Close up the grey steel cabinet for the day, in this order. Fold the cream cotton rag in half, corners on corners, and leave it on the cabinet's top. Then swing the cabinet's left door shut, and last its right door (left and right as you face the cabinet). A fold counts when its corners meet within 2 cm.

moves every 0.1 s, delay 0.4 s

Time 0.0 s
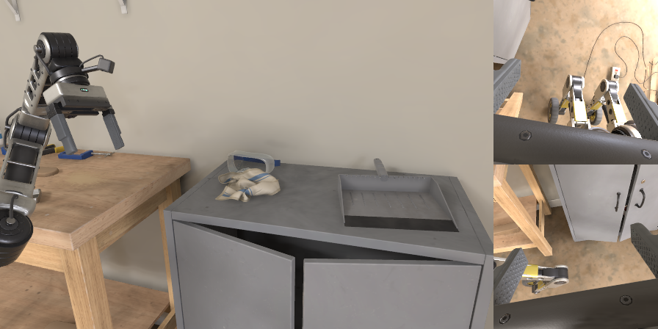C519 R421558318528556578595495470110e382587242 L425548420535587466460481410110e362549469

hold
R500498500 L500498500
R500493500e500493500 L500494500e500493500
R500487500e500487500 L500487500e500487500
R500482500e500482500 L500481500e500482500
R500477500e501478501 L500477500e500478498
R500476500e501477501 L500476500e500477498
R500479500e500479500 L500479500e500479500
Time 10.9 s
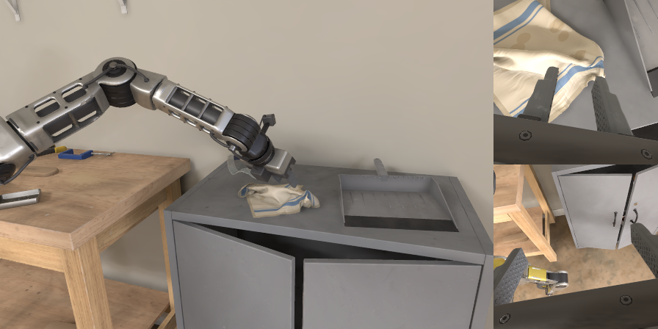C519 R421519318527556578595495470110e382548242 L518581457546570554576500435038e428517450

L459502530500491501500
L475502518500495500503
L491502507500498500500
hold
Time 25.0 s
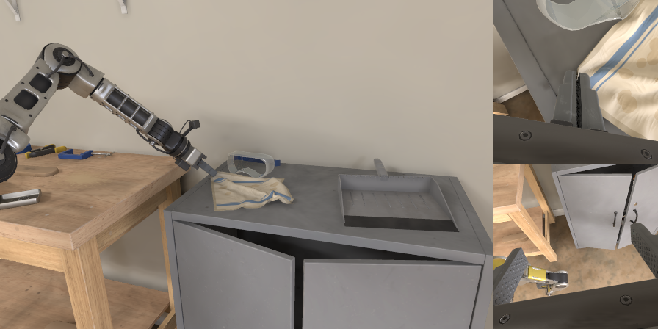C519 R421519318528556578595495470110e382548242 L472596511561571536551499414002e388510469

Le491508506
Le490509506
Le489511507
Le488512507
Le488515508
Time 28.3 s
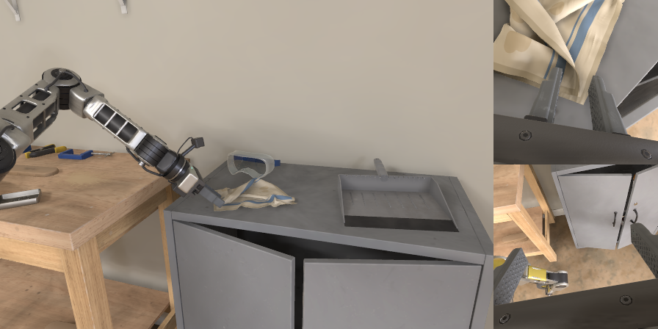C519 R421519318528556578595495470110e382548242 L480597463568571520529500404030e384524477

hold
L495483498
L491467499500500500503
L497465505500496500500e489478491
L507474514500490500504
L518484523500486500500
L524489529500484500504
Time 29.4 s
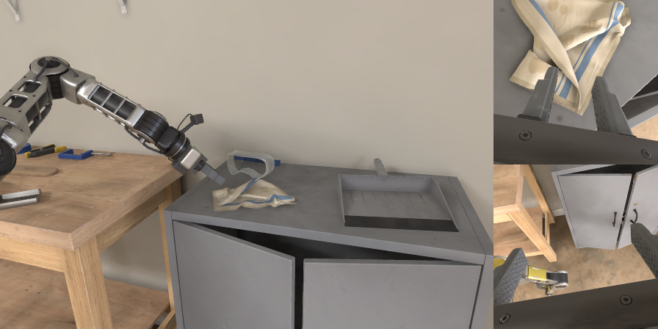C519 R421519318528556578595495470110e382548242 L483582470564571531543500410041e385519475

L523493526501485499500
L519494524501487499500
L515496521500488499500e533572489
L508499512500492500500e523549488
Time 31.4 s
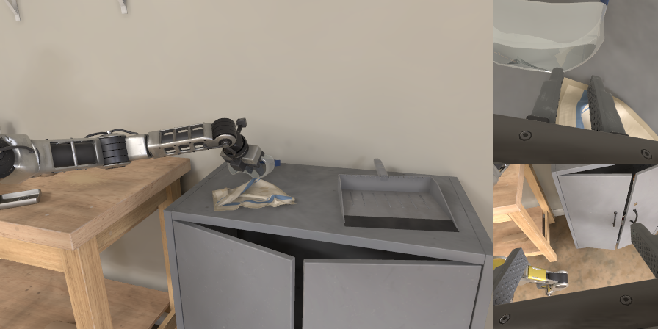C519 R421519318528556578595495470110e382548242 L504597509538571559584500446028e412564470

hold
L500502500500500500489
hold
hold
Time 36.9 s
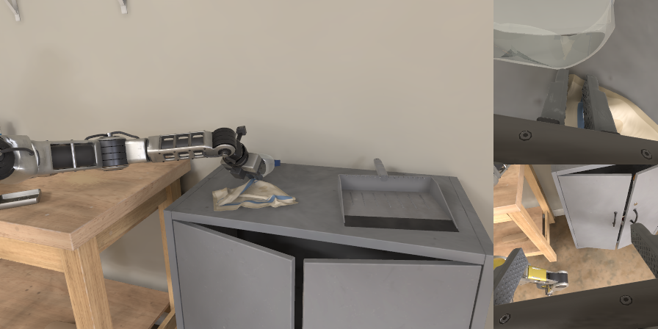C519 R421519318528556578595495470110e382548242 L504600509539570560584499446017e411565470

hold
hold
L500501499
hold
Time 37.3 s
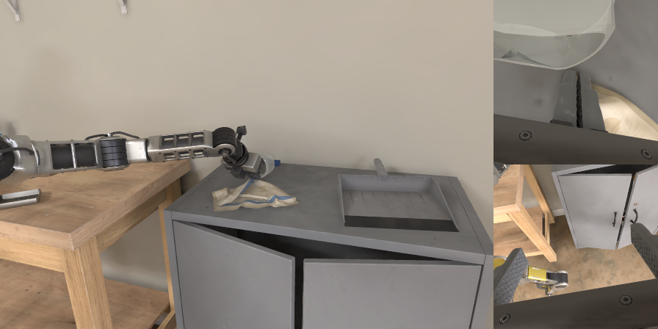C519 R421519318528556578595495470110e382548242 L504600509538570560584500446002e412565470

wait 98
L502482496500505500500
L505464491500511500500
L508456485500514500500
L513460479499514500500
L518467473499515500500
L522475467500515500500
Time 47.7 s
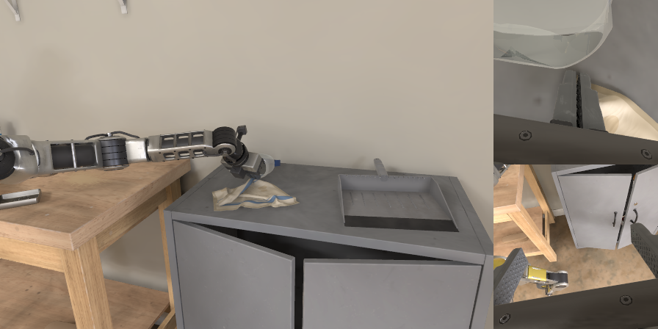C519 R421519318527556578595495470110e382548242 L505595507541570558581500442002e410561471

L524485463500515500500
L526494460500515500500
L525505461500515500500
L524514463500514500500
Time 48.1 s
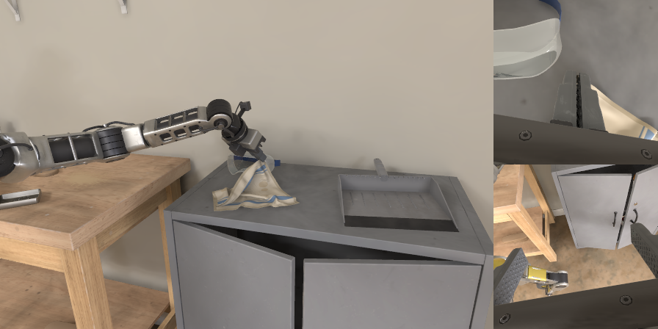C519 R421519318528556578595495470110e382548242 L512577495554571546565500424002e414560470

L520522468500513500500
L517526473500513499500
L512529480500512499500
L509529485500510500500
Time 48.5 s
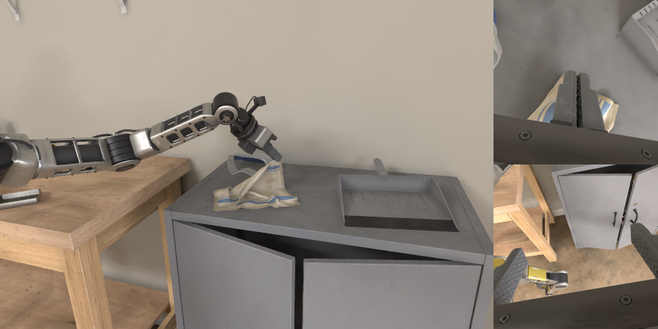C519 R421519318528556578595495470110e382548242 L521578480562571534548500413002e421565464

L505519492500506500500
hold
hold
hold
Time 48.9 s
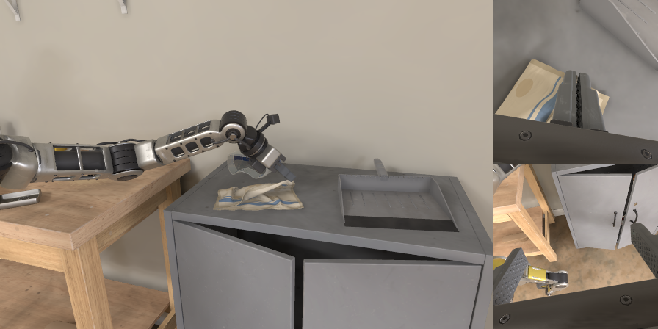C519 R421519318528556578595495470110e382548242 L528589469567571523532500405002e421569462

hold
hold
hold
hold
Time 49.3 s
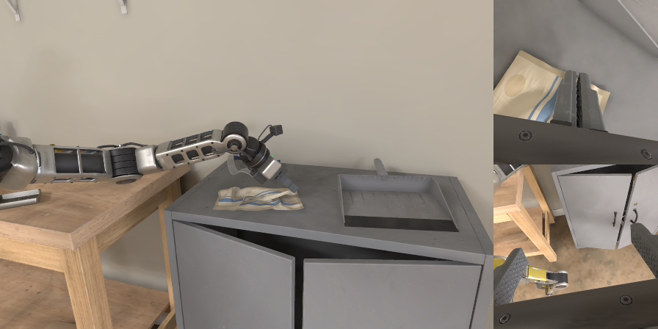C519 R421519318528556578595495470110e382548242 L528592468568571520529500404002e421570462

L497489504
L494477508
L493471510
L494473509
L493473510
L494476507
L500492495
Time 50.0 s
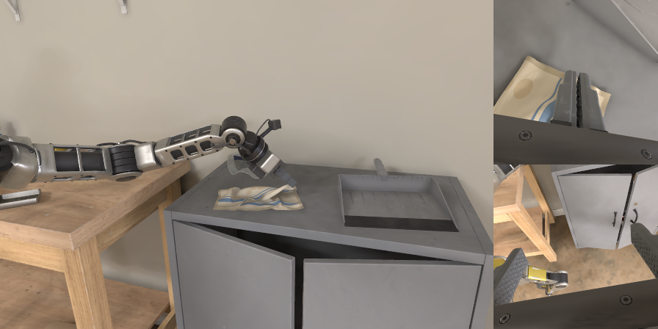C519 R421519318528556578595495470110e382548242 L527586470568570520529500404002e420567463

L507510482
L511519477
L510519480
L509519483
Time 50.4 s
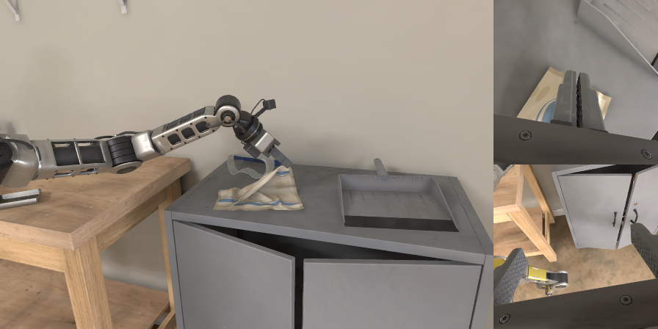C519 R421519318528556578595495470110e382548242 L524575473568570520529500404002e420564464

L509521485
L509523488
L507522490
L504514494
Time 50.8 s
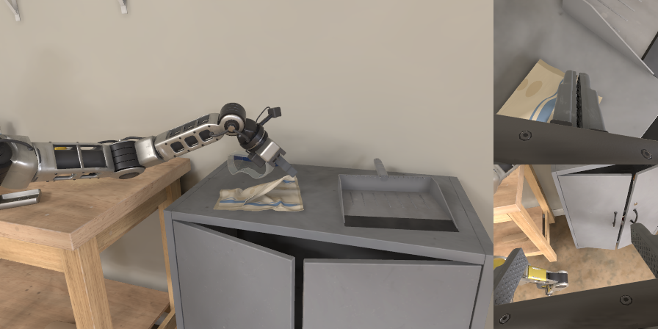C519 R421519318528556578595495470110e382548242 L528583464568571520529500404002e423568460

hold
hold
hold
L500505495
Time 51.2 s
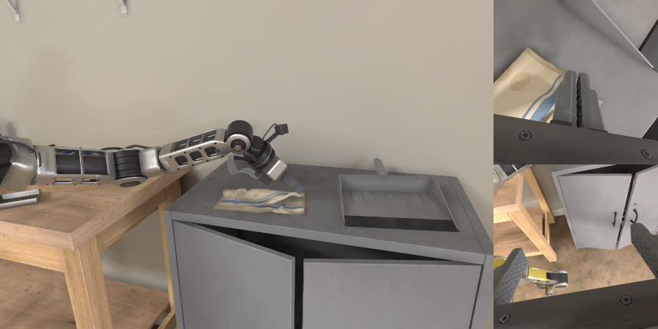C519 R421519318528556578595495470110e382548242 L531592459568571520529500404002e425571457

L501509490e501508495
L502512487
L501511489500500500528
L500506493
hold
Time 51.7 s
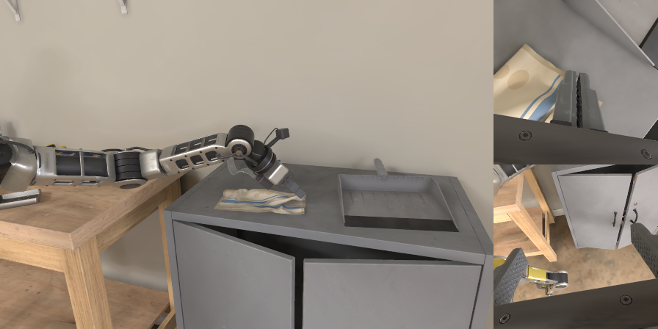C519 R421519318528556578595495470110e382548242 L532594457568571520528500404002e425573456

L500500500
hold
hold
L496486499
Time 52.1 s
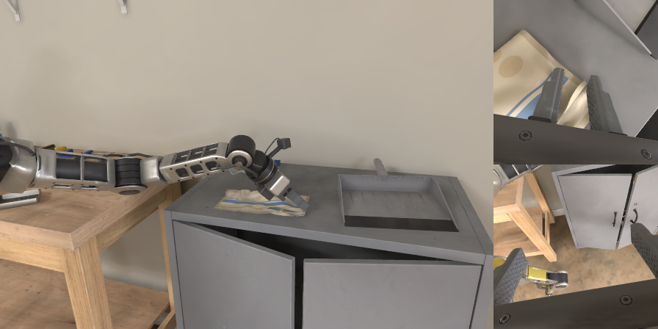C519 R421519318528556578595495470110e382548242 L532597454568571520528500404030e425575455

L490471497
L484466494500499500500
L480471490500497500500
L474477485500494501500
L468481482500491501500
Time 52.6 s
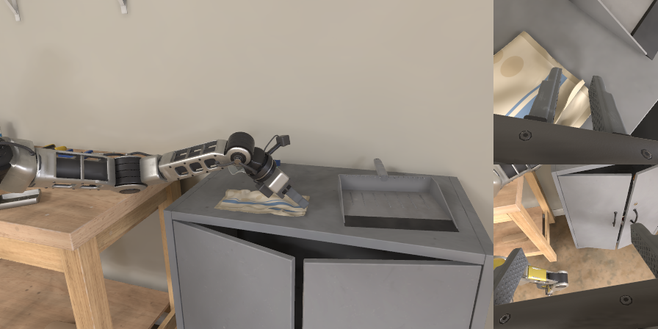C519 R421519318528556578595495470110e382548242 L530591453568570520529500404030e425573457

L465484481500490500500
L467487482500491500500
L480493489500494500500
L493498496
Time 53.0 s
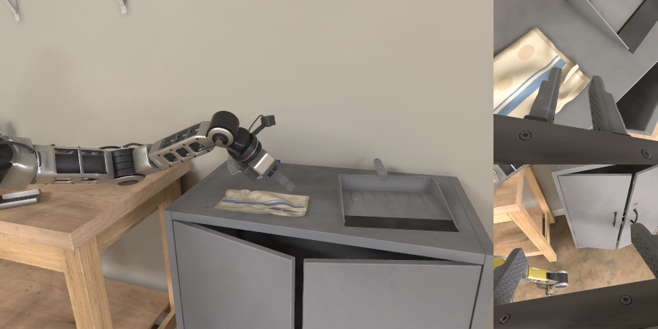C519 R421519318527556578595495470110e382548242 L519580448566571526536500407030e422570461

hold
hold
L518510511500504501489
L536519521500507500479
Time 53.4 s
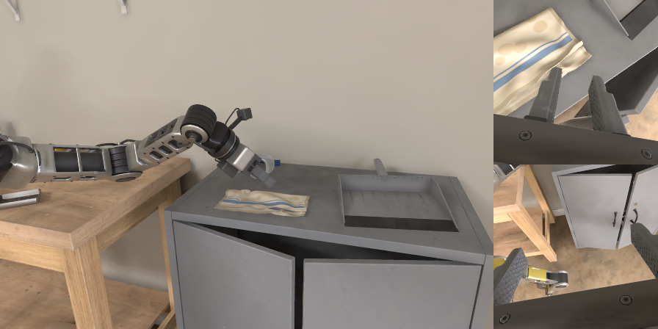C519 R421519318527556578595495470110e382548242 L509577443564570532545500411030e421569462

L543523526499508500500
L541522525500509500492
L537524522500508499500
L530527518500506499500
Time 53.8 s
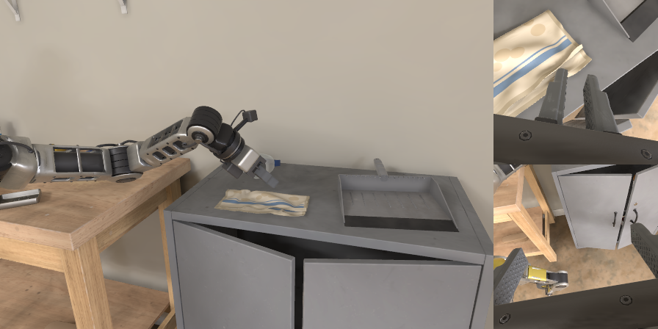C519 R421519318528556578595495470110e382548242 L517581447565571528540500408008e422570461

L517526508500504499500
L505522498
L499515492
L499506488
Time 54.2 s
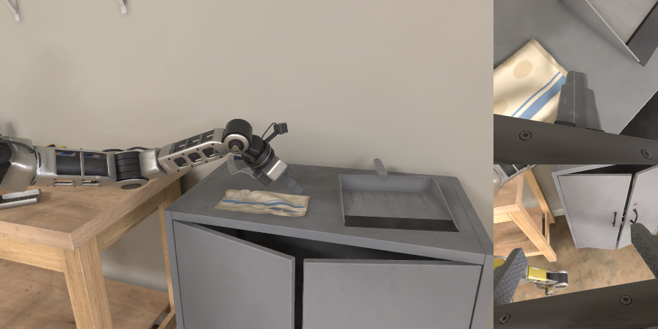C519 R421519318528556578595495470110e382548242 L533591456567571521530500405000e427572455

L498503487
L498502487
L498503490
L499504492
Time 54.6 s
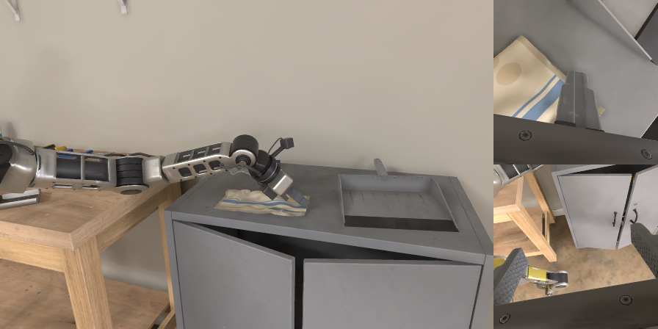C519 R421519318528556578595495470110e382548242 L534598454568571520528500404000e427574454

L499504496
hold
hold
hold
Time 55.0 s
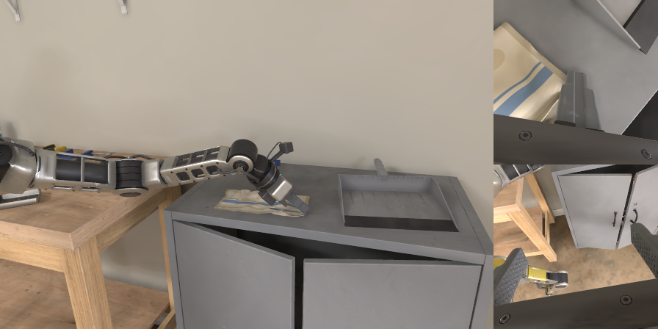C519 R421519318528556578595495470110e382548242 L533599449568570520528500404000e427576454

L495484498
L488468496
L479463493500497500500
L471470489500494501500
L463478485500491501500
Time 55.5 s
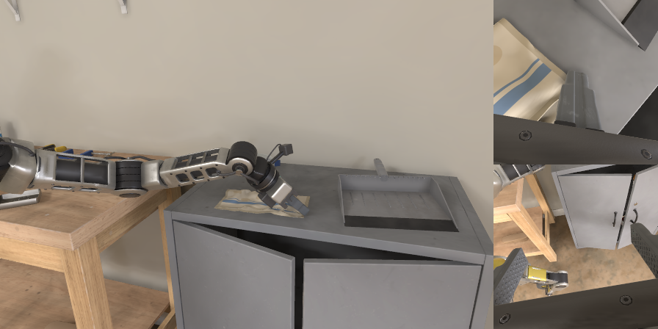C519 R421519318528556578595495470110e382548242 L532599449568571520528500404000e426575454

L461485484500490500500e490499509
L474492490500493500500
hold
hold
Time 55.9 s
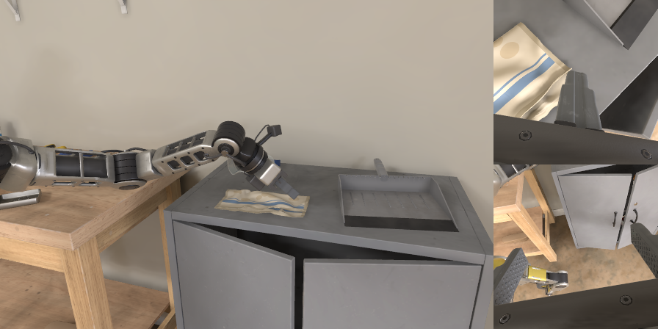C519 R421519318527556578595495470110e382548242 L520584444566571525536500407000e423571459

hold
L508503501501508500510
L517507503502516500514
L520509505501519500500
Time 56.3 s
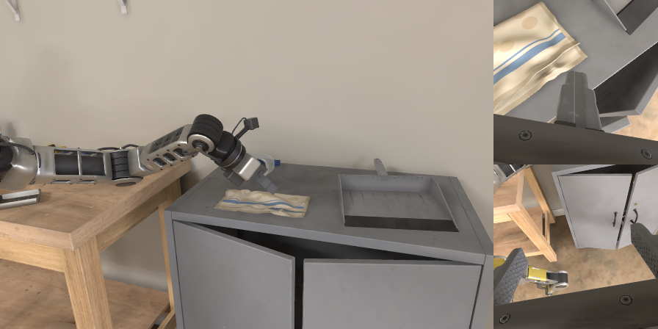C519 R421519318527556578595495470110e382548242 L513582442564571529541500409000e421571461

L519509504501520500508
L519508504502519500500
L519507504502519500507
L518508503501520500500
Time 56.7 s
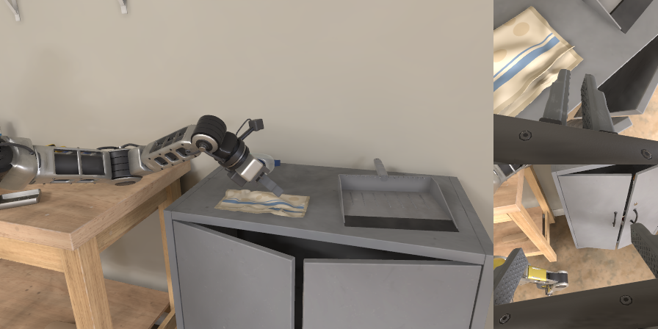C519 R421519318528556578595495470110e382548242 L518584442568570520527502404014e420571462

L516510503501519500503
L514517503502515500500
L511524503502510500500
L506525502501505500500
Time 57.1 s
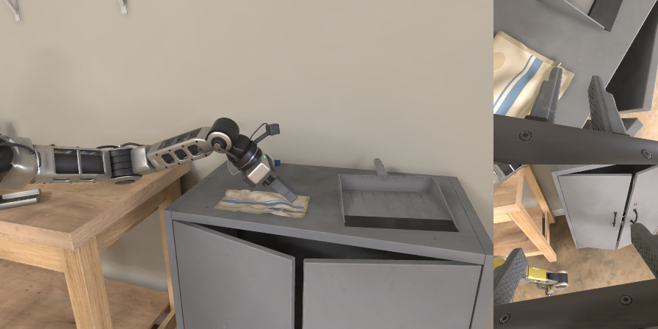C519 R421519318528556578595495470110e382548242 L526587444571571501498504400029e421570461

L501522501
L500512500
L500504500500500500490
L500501502
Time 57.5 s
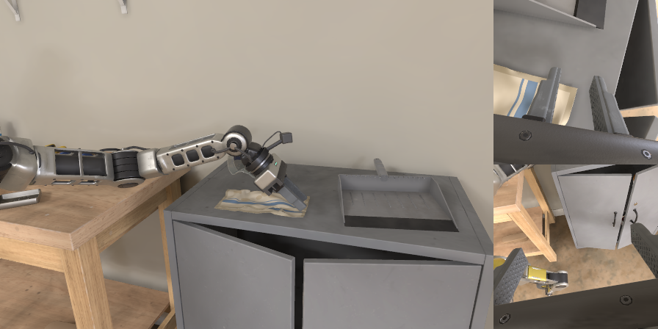C519 R421519318528556578595495470110e382548242 L532597445570571488478505403032e423573458

L501501504500500500490
L501501506
L501501506500500500495
L501501506
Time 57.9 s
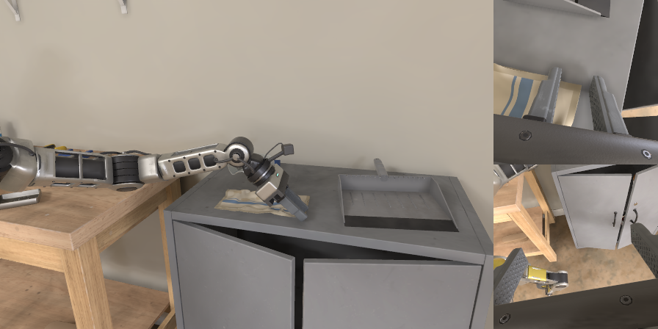C519 R421519318528556578595495470110e382548242 L532600445570571488478505403022e423574458

L501501505
L501501504
hold
hold
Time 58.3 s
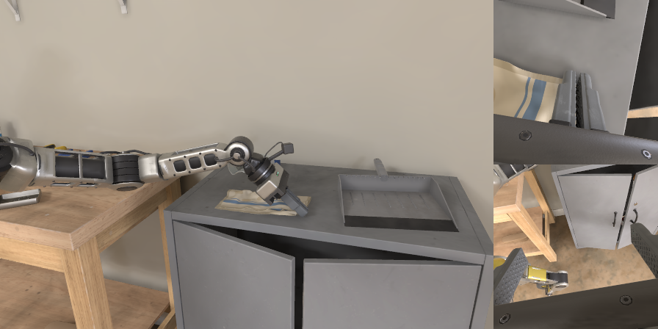C519 R421519318528556578595495470110e382548242 L532599448570570488478506403003e423573458

L500501499500500500495
hold
hold
hold
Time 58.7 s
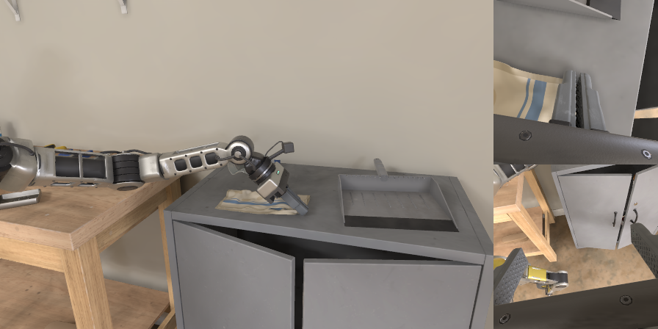C519 R421519318528556578595495470110e382548242 L532599449570570488478506403003e423573458

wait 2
L500500497500500501516
L499499494500500501518
L499498495
L498494498
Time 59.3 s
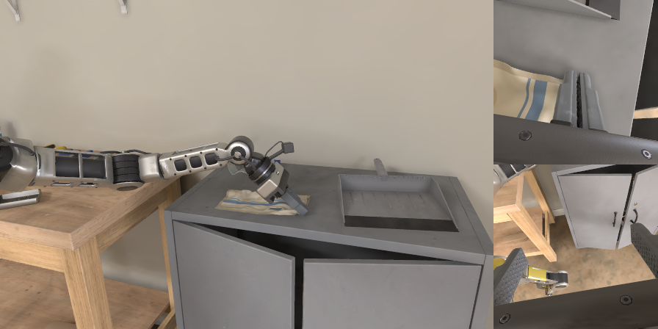C519 R421519318528556578595495470110e382548242 L532599449570570488478506403002e423573458

L494480500
L489466501499499499500
L484467499499495500500
L482477495499491500500
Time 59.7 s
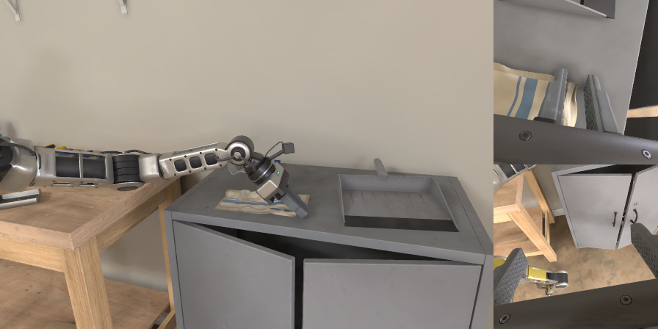C519 R421519318528556578595495470110e382548242 L532599447569571488478506403020e423573459

L483486493499486500500
L483491492498483500500e494499505
L482494491498481500500
L482495491498481500500
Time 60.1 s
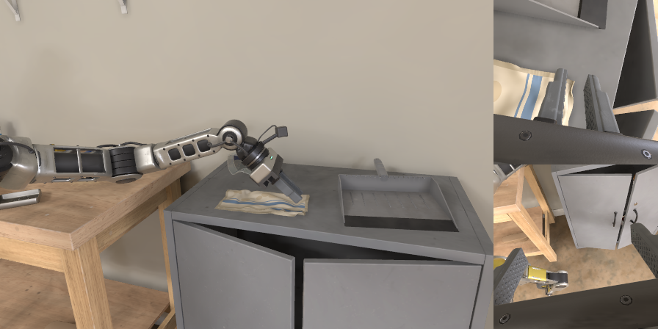C519 R421519318528556578595495470110e382548242 L525586446571570493485505401020e419568464

L482495490498481500500
L482497490498483500500
L489498494498489500500
hold
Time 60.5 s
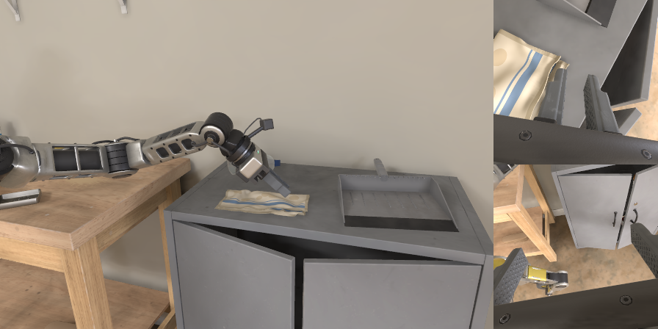C519 R421519318527556578595495470110e382548242 L518583443570570510512502401020e417568466

L500500500
hold
L502501502500500500494
L514505512
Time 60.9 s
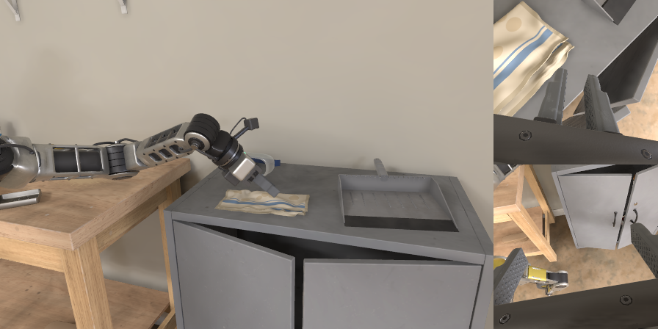C519 R421519318528556578595495470110e382548242 L513582440568571520529500404020e418569464

L526510523500501500495
L531512528
L532512529500500500493
L531513528
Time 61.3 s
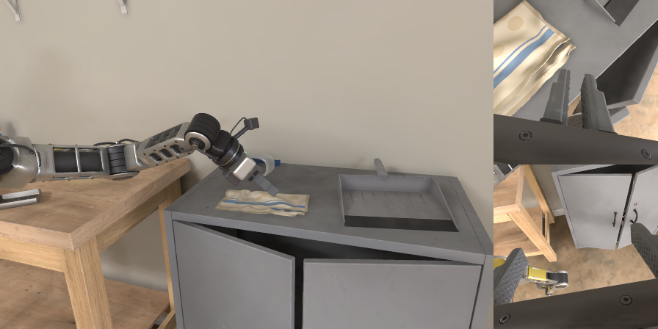C519 R421519318528556578595495470110e382548242 L517583444568571520529500404007e419569464

L528516525
L519521517
L509525508
L503523503
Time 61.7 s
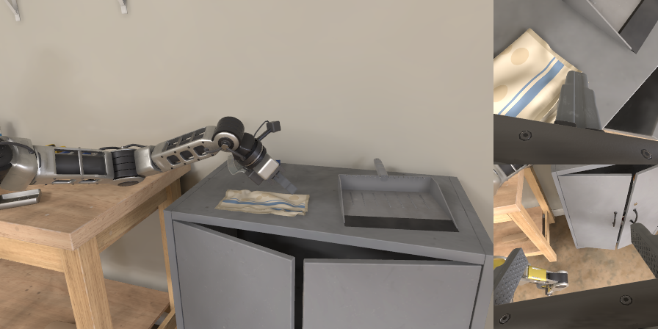C519 R421519318528556578595495470110e382548242 L529588454567571520528500404000e425571458

L500516500
L498507497
L497502494
L497501493
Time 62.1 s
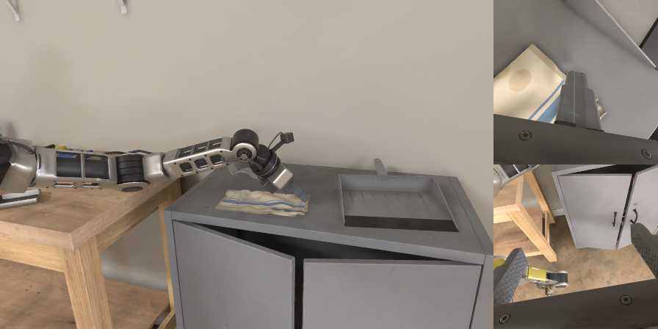C519 R421519318528556578595495470110e382548242 L534597459568571520528500404000e427573455

L497501493
hold
hold
hold
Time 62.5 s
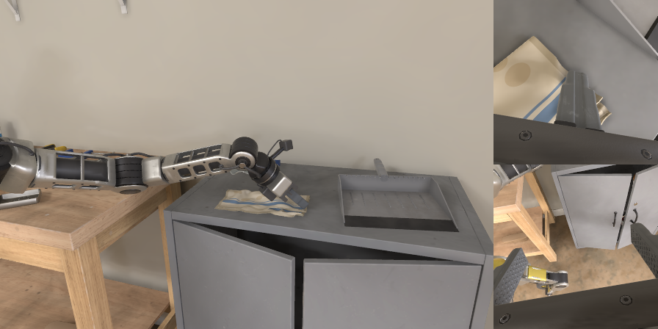C519 R421519318528556578595495470110e382548242 L533599456568571520528500404000e426574455

L495486498
L490472496
L485466492500499500500
L480471487500497500500
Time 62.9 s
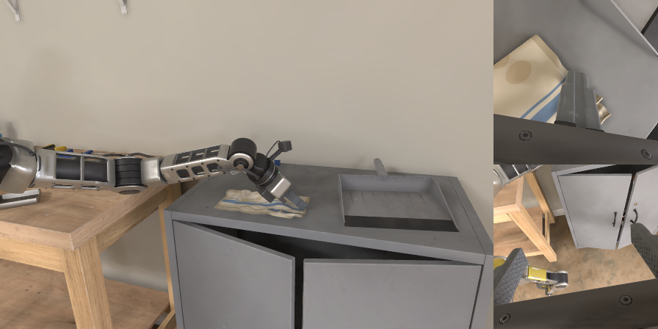C519 R421519318528556578595495470110e382548242 L533599456568571520528500404000e425575455

L475479482500495500500
L471484477500493500500
L469487474500492500500
L470490475500493501500
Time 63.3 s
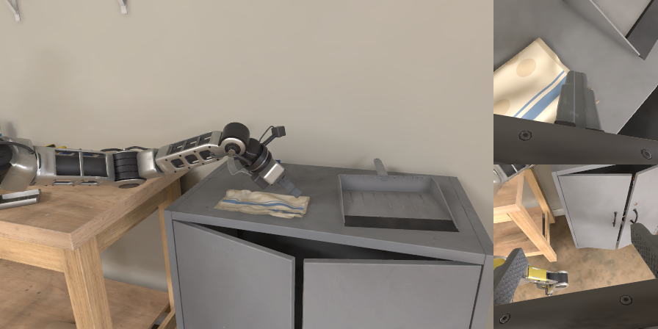C519 R421519318527556578595495470110e382548242 L525586451567571522531500405000e423571459

L481494485500495501500
hold
hold
hold
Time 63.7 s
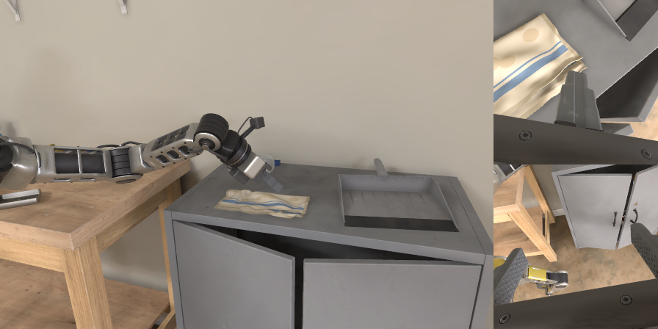C519 R421519318527556578595495470110e382548242 L512580441565571529541500409000e421570462

L493500481502495498500
L486500462503489495500e517508482
L483499453504486494500e523503477
L483499455504485494500e526496475
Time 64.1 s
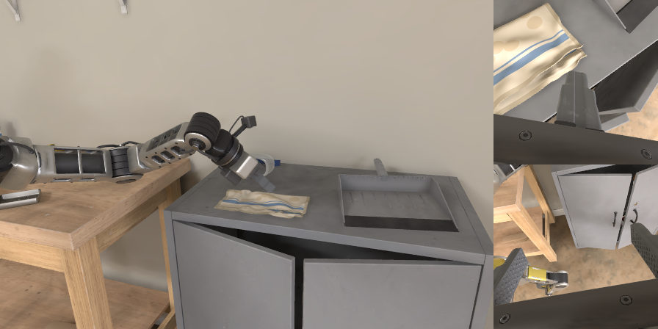C519 R421519318528556578595495470110e382548242 L511580441564571530542500409000e421570462

L485504462504486494500e523496476
L488509469504487495500e520496477
L490518474503490496500e516491483
L492531479502494498500e510492490
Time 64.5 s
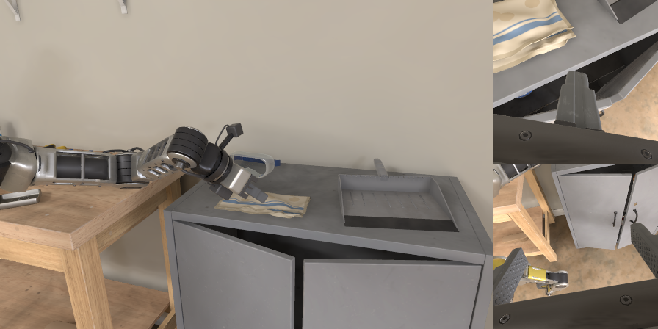C519 R421519318528556578595495470110e382548242 L504580423562564545558501419000e430571452

L495543486e505496495
L498550494e501498499
L500551501499500500500e500497501
L500552503e501497500
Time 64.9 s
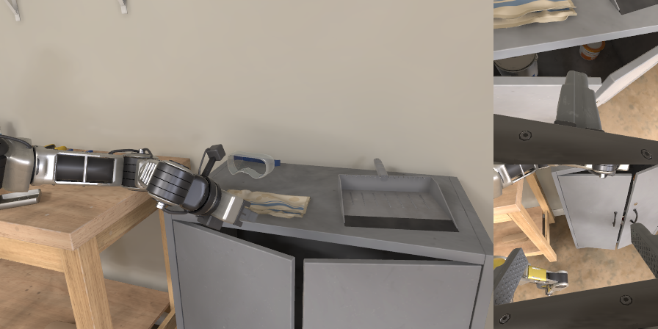C519 R421519318528556578595495470110e382548242 L499588412559557557570500428000e436568445

L502549506e503497497
L506541510e502497498
L510529516e500497501
L513514521e498497505
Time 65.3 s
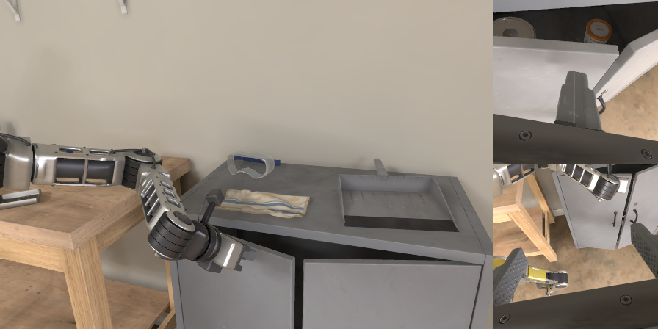C519 R421519318528556578595495470110e382548242 L499613411559557557570500429000e437567444

L514504524e496495509
L512500523
L511499522
L510500521
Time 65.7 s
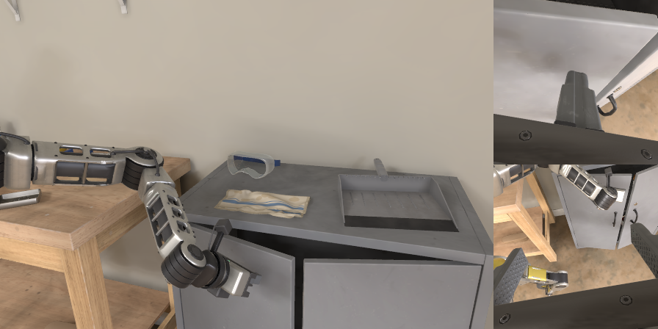C519 R421519318528556578595495470110e382548242 L503623417559557557570500429000e437566444

L510500521
L510500521
L508499517
L504499508
